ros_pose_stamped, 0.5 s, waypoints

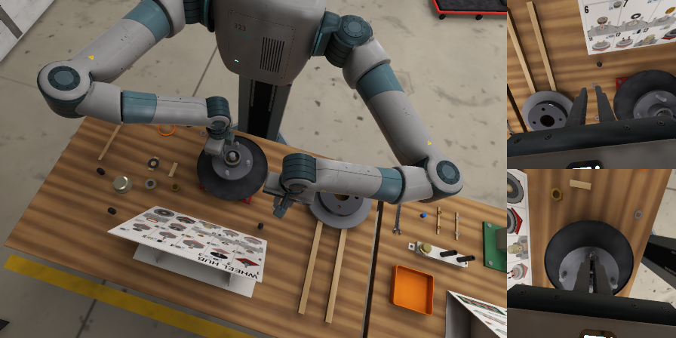R 377 -41 134, 0 1 -100, -100 -1 0, 7. L 505 199 202, 0 0 -100, 0 -100 0, 20. Base. Camera 781 140 1044, -39 -6 -92, -29 96 6
right_pose: {position: {x: 0.3771, y: -0.0407, z: 0.1336}, orientation: {x: -0.710, y: 0.704, z: 0.003, w: 0.002}}
right_gripper: {position: 0.0071}
left_pose: {position: {x: 0.5050, y: 0.1992, z: 0.2021}, orientation: {x: -1.000, y: -0.001, z: 0.001, w: 0.001}}
left_gripper: {position: 0.0196}
base: {forward: 0.0000, left: 0.0000, turn_left: 0.000}

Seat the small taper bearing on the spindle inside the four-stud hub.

right_pose: {position: {x: 0.3769, y: -0.0390, z: 0.1309}, orientation: {x: -0.710, y: 0.704, z: 0.003, w: 0.001}}
right_gripper: {position: 0.0351}
left_pose: {position: {x: 0.5044, y: 0.1997, z: 0.2023}, orientation: {x: -1.000, y: -0.003, z: -0.001, w: 0.005}}
base: {forward: -0.0002, left: 0.0006, turn_left: 0.000}
